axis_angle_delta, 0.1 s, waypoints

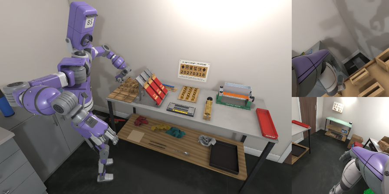R 175 -617 371, 17 19 -97, 76 -65 1, 88, tips 15 -5 124, 24 98 126, 6 98 125, -10 40 66. L 274 505 56, -6 4 -100, 78 -62 -7, 5, tips 17 -33 106, 18 -61 108, 6 -44 74, -10 -41 66. Base. Camera 254 -1124 881, 17 83 -54, 98 -20 -1

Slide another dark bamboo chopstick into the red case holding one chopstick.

right position: -0.1 -0.1 0.1; rotation: -0.46 0.39 -0.80 0.1; gripper: 8.8; thumb: 0.0 0.0 0.0; index: 0.0 0.1 0.0; middle: 0.0 0.0 0.0; ring: 0.0 0.0 -0.1
left position: 0.0 0.1 -1.9; rotation: 0.51 -0.85 0.10 0.5; gripper: 0.4; thumb: 0.0 0.1 0.0; index: 0.0 0.0 0.0; middle: 0.0 0.0 0.0; ring: 0.0 0.0 -0.1
base: 0.0 0.0 0.0
